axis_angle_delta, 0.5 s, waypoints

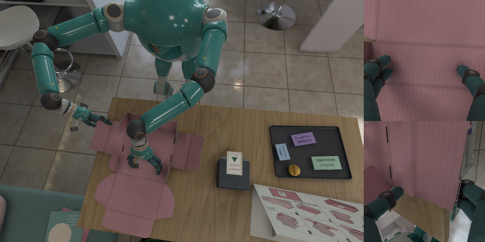R 574 -210 31, 2 61 -79, -2 -79 -61, 66, tips 0 -42 141, 12 41 142, -12 41 143. L 738 23 22, 42 2 -91, -3 -100 -4, 106, tips 0 62 145, 12 -61 147, -12 -61 147. Base. Camera 832 247 891, -35 -11 -93, -17 98 -5

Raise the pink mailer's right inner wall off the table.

right position: 0.4 0.1 -0.1; rotation: -0.69 -0.54 -0.48 0.6; gripper: 6.5; thumb: 0.0 0.1 0.1; index: 0.0 0.0 0.0; middle: 0.0 0.1 0.1
left position: -2.4 -2.7 3.4; rotation: -1.00 0.04 -0.02 6.7; gripper: 10.7; thumb: 0.0 0.0 0.1; index: 0.0 0.0 0.0; middle: 0.0 0.0 0.1
